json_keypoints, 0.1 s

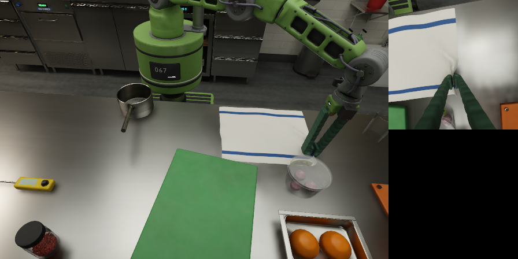R 598 583 22, 0 -3 -100, 0 100 -3, 2. Camera 1120 204 611, -70 -4 -71, -8 100 2
{"arm": {"points": [598.2, 587.1, 141.6, 598.4, 572.0, 22.1, 598.3, 594.0, 21.3]}}

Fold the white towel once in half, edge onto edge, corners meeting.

{"arm": {"points": [599.3, 584.1, 143.2, 598.9, 572.4, 23.3, 598.8, 592.4, 23.0]}}
